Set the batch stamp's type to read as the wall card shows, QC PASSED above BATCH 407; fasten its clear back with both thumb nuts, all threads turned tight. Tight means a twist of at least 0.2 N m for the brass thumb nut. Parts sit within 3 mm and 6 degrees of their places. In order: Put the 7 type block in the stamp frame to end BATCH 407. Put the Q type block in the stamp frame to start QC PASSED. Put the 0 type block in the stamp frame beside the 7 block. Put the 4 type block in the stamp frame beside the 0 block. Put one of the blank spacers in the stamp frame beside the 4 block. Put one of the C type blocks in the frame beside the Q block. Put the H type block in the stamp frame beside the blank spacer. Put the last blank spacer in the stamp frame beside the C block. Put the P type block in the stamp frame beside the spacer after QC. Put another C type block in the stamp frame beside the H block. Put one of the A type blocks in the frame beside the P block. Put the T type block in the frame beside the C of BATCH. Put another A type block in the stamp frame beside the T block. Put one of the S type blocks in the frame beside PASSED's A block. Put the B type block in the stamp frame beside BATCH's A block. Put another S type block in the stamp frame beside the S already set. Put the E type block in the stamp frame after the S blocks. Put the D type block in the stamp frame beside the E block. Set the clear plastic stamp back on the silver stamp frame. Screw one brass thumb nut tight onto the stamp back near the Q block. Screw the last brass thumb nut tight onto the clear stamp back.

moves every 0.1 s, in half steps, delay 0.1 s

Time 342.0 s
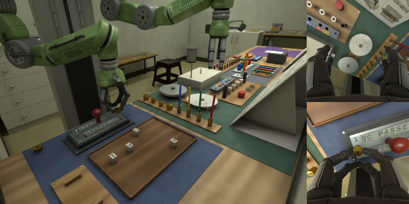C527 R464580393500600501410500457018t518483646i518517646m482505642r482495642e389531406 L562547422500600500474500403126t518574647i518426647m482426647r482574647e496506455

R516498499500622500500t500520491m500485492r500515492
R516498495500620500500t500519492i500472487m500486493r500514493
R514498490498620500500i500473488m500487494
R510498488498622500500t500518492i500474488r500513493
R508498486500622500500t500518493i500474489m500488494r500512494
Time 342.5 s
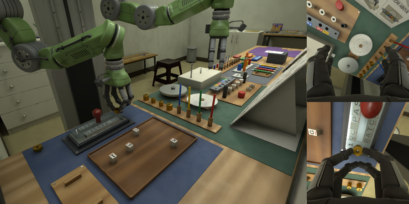C527 R468580393500600500419500559018t518483646i518518646m482506642r482495642e394534405 L562547422500600500474500403126t518574647i518426647m482426647r482574647e496506455

R505498484500622498500t500517493i500475489m500489494
R501498482500620500500i500476489r500511494
R497498482500620500500t500516493i500477490m500490495r500510495
R495498482500622500500t500515494i500478491m500491496r500509496
R491498484500622500500
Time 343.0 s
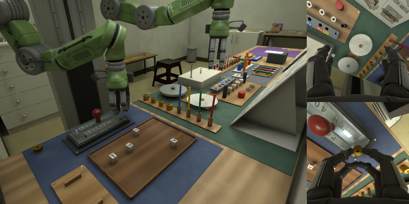C527 R470580388500600501513499599018t518483646i518518646m482506642r482495642e397536404 L562547422500600500474500403126t518574647i518426647m482426647r482574647e496506455

R486498486500620500500m500492496
R484498489500620500500i500479491r500508496
R482498491500622500500t500514494
R480498495500622500500i500480492m500493497
R480498499500620500500
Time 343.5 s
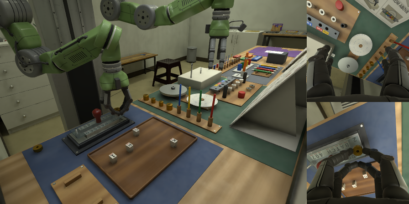C527 R467580385500600500594500535019t518483646i518518646m482506642r482494643e396538405 L562547422500600500474500403126t518574647i518426647m482426647r482574647e496506455

R480498503500620500500
R482500507500620500500
R484500509500608500500
R488498510500588500500
R492498506500552500500
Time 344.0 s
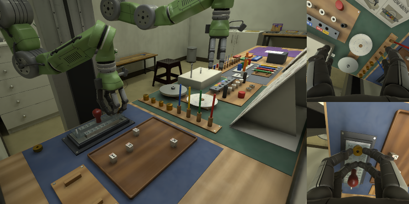C527 R463580386500600500578500438019t518483646i518518647m482506643r482494643e392540406 L562547422500600500474500403126t518574647i518426647m482426647r482574647e496506455

R496498502500520500500
hold
hold
R498498500500496500500t500511496i500484494m500495497r500506497
R500498500500490500500t500504499i500495498m500498499r500502499
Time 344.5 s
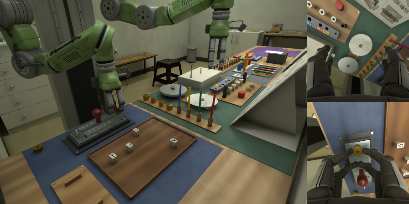C527 R462580386500600500562500421019t518483646i518518647m482506643r482494643e391540406 L562547422500600500474500403126t518574647i518426647m482426647r482574647e496506455

R502498498500470500500t500499500i500501500m500501500r500499500
R506498498500448500500t500499500i500501500m500501500r500499500
R510500500500418500500t500498499i500502500m500502500r500498500
R514500504502394500500t500498500i500502500m500502500r500498500
R512500506500380500500t500497500i500503500m500503500r500497500
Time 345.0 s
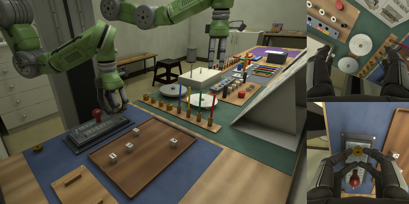C527 R464580386500600500585500448023t518481647i518520647m482508643r482493643e393539405 L562547422500600500474500403126t518574647i518426647m482426647r482574647e496506455

R510498508500378500500t500499500i500501500m500508502r500491502
R508498508500378500500m500510503r500490503
R506498506500378500500m500509503r500491503
R504498504500378500500m500506502r500494502
R504500506500378500500
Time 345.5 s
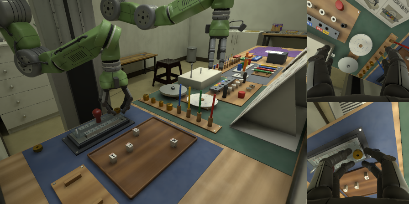C527 R467580388500600500587500550027t518479647i518522647m482518646r482482646e395538405 L562547422500600500474500403126t518574647i518426647m482426647r482574647e496506455

R502500508500378500500r500498500
R502498508500378500500m500501500
R498498508500378500500r500499500
R498500508500378500500
R494500508500378500500
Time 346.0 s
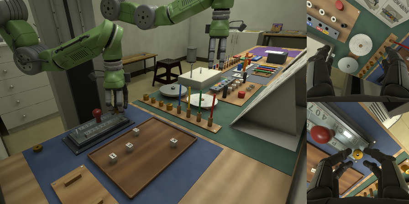C527 R468580389500600500497500600027t518479646i518522647m482521646r482479646e395536405 L562547422500600500474500403126t518574647i518426647m482426647r482574647e496506455

R494498508500378500500
R492498506500378500500
R492500506500378500500
R490500504500380500500
R490498502500378500500
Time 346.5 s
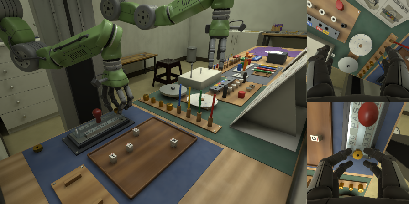C527 R467580391500600500415500553027t518479646i518522647m482521646r482479646e393533405 L562547422500600500474500403126t518574647i518426647m482426647r482574647e496506455

R490498500500378500500
R490500500500378500500
R488500498500378500500
R486498498500378500500
R484498495500378500500
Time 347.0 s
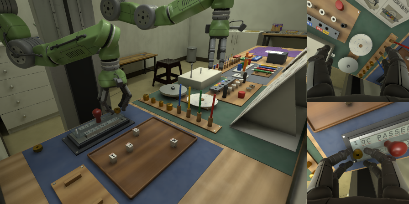C527 R464580391500600500419500441027t518479646i518522647m482521646r482479646e390530406 L562547422500600500474500403126t518574647i518426647m482426647r482574647e496506455

R482500495500382500500
R486500492500392500500
R490500490500410500500
R494498492500446500500
hold
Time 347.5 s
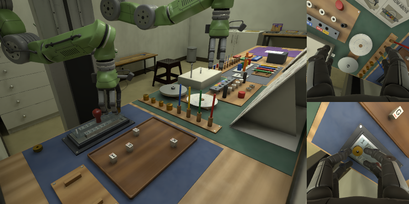C527 R461580389500600500503500400027t518479646i518522647m482521646r482479646e387526407 L562547422500600500474500403126t518574647i518426647m482426647r482574647e496506455

hold
hold
Rt500505500i500494500m500496500r500505500
R498500502500504500500
R500500502500508500500t500502500i500494500m500496500r500505500
R500500504500514500500t500505498i500492497m500494498r500506498
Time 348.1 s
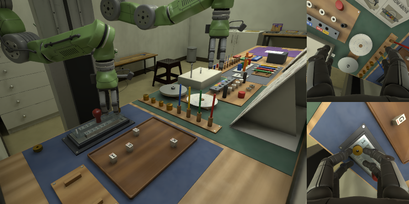C527 R461580389500600500512500401023t518481647i518519647m482520646r482481647e387526407 L562547422500600500474500403126t518574647i518426647m482426647r482574647e496506455

R498500506500532500500t500517493i500476489m500479491r500521491
R500500510500556498500t501527487i500463479m500467482r500533481
R502498514500586498500t501528485i500461476m500471482r500529481
R505498516500608500500t500527486i500462478m500477486r500523486
R509498516500618500500t500525488i500465481m500480489r500520489
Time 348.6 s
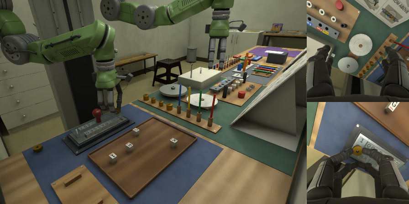C527 R461580390500600500472500404018t519483646i518517646m482505641r482495641e387528407 L562547422500600500474500403126t518574647i518426647m482426647r482574647e496506455

R512498512500622500500t500523489i500466482m500481490r500518490
R514498510500622498500t500523490i500467483m500482491r500518490
R516498507500622498500t500522490i500468484m500483491r500517491
R516498503500622500500t500521491i500469485m500484492r500516492
R516498499500620500500t500520491i500470486m500485492r500515492
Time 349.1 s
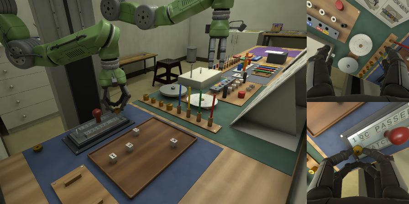C527 R465580394500600500402500478018t518483646i518517646m482505642r482495642e390531406 L562547422500600500474500403126t518574647i518426647m482426647r482574647e496506455

R516498495500620500500t500519492i500471487m500486493r500514493
R514498492500622500500i500473487m500487493r500513493
R512498488500622500500t500518493i500473488m500488494r500512494
R508498486500620500500t500517493i500474488m500489494r500511494
R505498484498620500500i500475489m500490495r500510495
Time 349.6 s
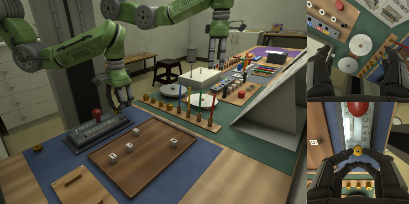C527 R469580392500600501434499575018t518483646i518518647m482506642r482495642e395534405 L562547422500600500474500403126t518574647i518426647m482426647r482574647e496506455

R503500484498622500500t501516494i500476490m500491496r500509496
R499498482500622500500t501515494i500477490
R495498482500622498500m500492496r500508496
R491500484500620500500t500515494i500478491m500493496r500507496
R486500486500620500500t500514495i500479492m500494497r500507497
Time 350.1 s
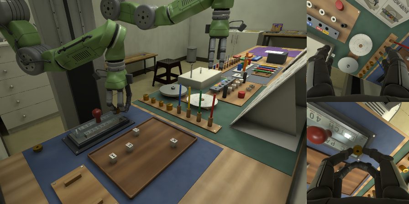C527 R470580388500600500535500594019t519483647i518517647m482506642r482495643e397537404 L562547422500600500474500403126t518574647i518426647m482426647r482574647e496506455

R484500489500622500500i500480492r500506497
R482498493500622500500
R480498497500620500500
R480500499500620500500
R480500503500622500500t500513495i500481493m500495498r500505498
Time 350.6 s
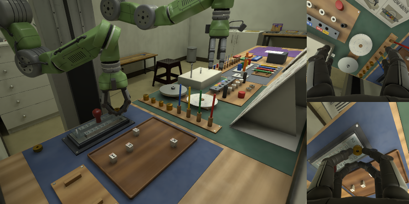C527 R466580385500600500599500515019t518482647i518517647m482506642r482494642e395538405 L562547422500600500474500403126t518574647i518426647m482426647r482574647e496506455

R482500507500620500500
R484500509500608500500i500482493
R488498510500588500500m500496498r500504498
R494500506500552500500t500512495
hold
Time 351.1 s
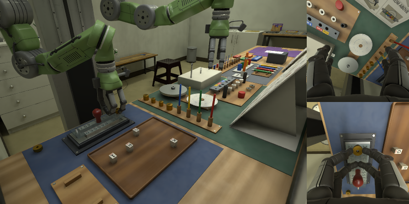C527 R462580386500600500568500427019t518482647i518518647m482506643r482494643e391540406 L562547422500600500474500403126t518574647i518426647m482426647r482574647e496506455

Rt500511496i501485494m500498499r500502499
Rt500513495i501482493m500495498r500505498
Rt500511496i500485494
R498498500500498500500t500504498i500495498m500498499r500502499
R500498500500490500500t500499500i500501500m500501500r500499500
R502500498500472500500t500499500i500501500m500502500r500498500
